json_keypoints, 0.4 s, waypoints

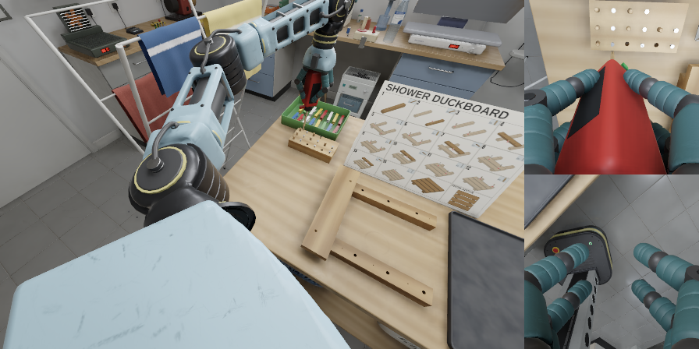R 390 -317 152, 0 0 -100, -19 -98 0, 36, tips 19 -26 131, 19 26 131, -19 26 131, -19 -26 131. L 510 487 239, -3 2 -100, 48 -88 -3, 17, tips 19 17 130, 19 -17 130, -19 -18 130, -19 18 130. Base. Head 60 52. Camera 91 68 553, 31 54 -78, 87 -50 0
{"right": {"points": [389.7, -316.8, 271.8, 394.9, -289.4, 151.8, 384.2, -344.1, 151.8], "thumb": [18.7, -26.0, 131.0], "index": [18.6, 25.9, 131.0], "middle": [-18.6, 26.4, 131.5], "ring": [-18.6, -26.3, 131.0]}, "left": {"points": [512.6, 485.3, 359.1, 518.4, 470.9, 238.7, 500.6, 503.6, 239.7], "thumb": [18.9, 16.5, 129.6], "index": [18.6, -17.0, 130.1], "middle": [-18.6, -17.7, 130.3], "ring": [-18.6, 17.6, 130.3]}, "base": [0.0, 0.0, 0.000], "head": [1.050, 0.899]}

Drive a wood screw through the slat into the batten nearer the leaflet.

{"right": {"points": [390.2, -317.4, 271.6, 395.3, -289.8, 151.7, 384.6, -344.4, 151.6], "index": [18.6, 26.0, 131.0], "middle": [-18.6, 26.2, 131.7], "ring": [-18.6, -26.8, 131.3]}, "left": {"points": [512.9, 484.8, 360.1, 515.2, 477.0, 239.8, 504.5, 496.8, 240.5], "thumb": [17.8, -12.5, 114.6], "index": [20.6, 28.1, 93.0], "middle": [-16.6, 28.5, 92.3], "ring": [-16.6, -28.4, 93.3]}, "base": [-4.6, 10.8, 0.000]}
